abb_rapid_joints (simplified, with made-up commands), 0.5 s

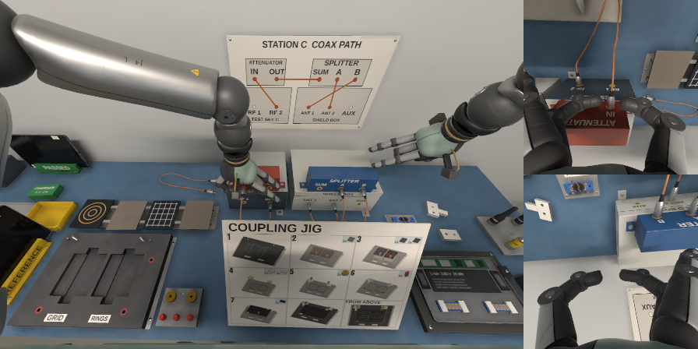R joints 133 70 -127 113 -72 0 41, 548 -409 237, 37 0 -93, 2 100 0, 22, tips 0 -20 129, 23 99 133, 0 19 131, -23 103 129. L joints 116 16 -119 108 -63 15 86, 491 56 156, 4 0 -100, 7 100 0, 23, tips 0 21 128, 23 -102 130, 0 -20 130, -23 -101 130. Torso joints 724. Base. Head 0 49. Camera 134 -2 647, 66 0 -75, 0 -100 0
T_ROB_R: MoveAbsJ [133.5,70.0,-126.7,112.6,-72.1,0.1,41.4], v10, fine, tool0;
T_ROB_R: g_MoveTo 22.0;
T_ROB_R: Set_thumb [0.0,-20.4,128.6];
T_ROB_R: Set_index [23.0,98.7,132.6];
T_ROB_R: Set_middle [0.0,19.3,130.5];
T_ROB_R: Set_ring [-23.0,102.6,129.0];
T_ROB_L: MoveAbsJ [116.5,16.3,-118.5,108.1,-62.7,15.5,85.5], v10, fine, tool0;
T_ROB_L: g_MoveTo 23.2;
T_ROB_L: Set_thumb [0.0,21.2,128.5];
T_ROB_L: Set_index [23.0,-102.1,129.5];
T_ROB_L: Set_middle [0.0,-19.7,130.5];
T_ROB_L: Set_ring [-23.0,-101.5,129.9];
Set_torso [723.7];
Set_base [0.0,0.0,0.0];
Set_head [0.0,48.7];

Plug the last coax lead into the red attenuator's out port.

T_ROB_R: MoveAbsJ [133.4,70.0,-126.8,112.5,-72.0,0.0,41.4], v10, fine, tool0;
T_ROB_R: g_MoveTo 21.8;
T_ROB_R: Set_thumb [0.0,-20.8,128.7];
T_ROB_R: Set_index [23.0,102.3,129.2];
T_ROB_R: Set_middle [0.0,19.8,130.7];
T_ROB_R: Set_ring [-23.0,102.6,128.9];
T_ROB_L: MoveAbsJ [121.9,22.0,-124.4,102.1,-58.5,23.1,51.3], v200, fine, tool0;
T_ROB_L: g_MoveTo 22.7;
T_ROB_L: Set_thumb [0.0,21.1,128.6];
T_ROB_L: Set_index [23.0,-103.0,129.5];
T_ROB_L: Set_middle [0.0,-19.2,130.2];
T_ROB_L: Set_ring [-23.0,-102.3,129.6];
Set_base [-0.1,0.0,0.0];
